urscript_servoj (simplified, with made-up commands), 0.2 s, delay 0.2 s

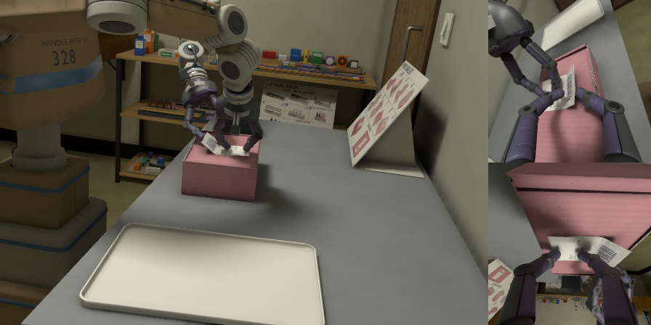R joints 106 9 -113 67 -46 35 -24, 492 -26 875, -3 51 -86, -100 -8 -1, 27, tips 0 -23 149, 0 20 148. L joints 99 31 -113 120 -17 -24 153, 421 -1 887, 40 -71 -58, -86 -7 -50, 16, tips 0 17 146, 0 -16 146. Torso joints 405. Base. Camera 641 -1088 1212, -11 94 -33, 98 15 10
right: servoj([1.8475, 0.1649, -1.9640, 1.1609, -0.8044, 0.6090, -0.4148])
right: rq_move(201)
right: set_thumb([0.000, -0.023, 0.149])
right: set_index([0.000, 0.020, 0.148])
left: servoj([1.7295, 0.5450, -1.9641, 2.0981, -0.3024, -0.4223, 2.6773])
left: rq_move(222)
left: set_thumb([0.000, 0.017, 0.146])
left: set_index([0.000, -0.016, 0.146])
set_torso([0.405])
set_base([0.000, 0.000, 0.0000])

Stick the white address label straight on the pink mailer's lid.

right: servoj([1.8263, 0.1450, -1.9785, 1.1336, -0.8058, 0.6141, -0.4155])
right: rq_move(232)
right: set_thumb([0.000, -0.017, 0.147])
right: set_index([0.000, 0.016, 0.148])
left: servoj([1.7191, 0.5483, -1.9607, 2.1537, -0.3008, -0.4861, 2.6755])
set_base([0.000, 0.000, 0.0001])
